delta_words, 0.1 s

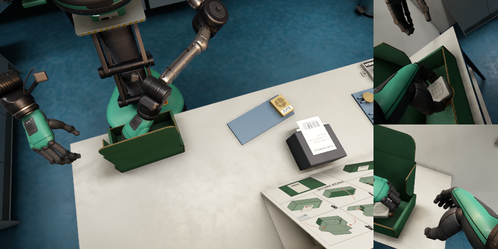R -338 590 200, 42 91 -2, 24 -13 -96, 63, tips 15 8 124, 21 86 125, 4 85 126, -13 86 121, -28 89 109. L -167 677 244, 8 99 -10, 80 -1 59, 52, tips 15 -14 125, 21 -80 125, 4 -81 125, -13 -78 121, -27 -77 109. Base. Camera 1565, -2 92 40, 100 2 0

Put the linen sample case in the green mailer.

R right 0 close 1t500500501i500500500m500500500r500500500l500499500 L right 1 down 1 tipaway 0 open 4t500502500i500497500m500498500r500497500l500498500 B500500500
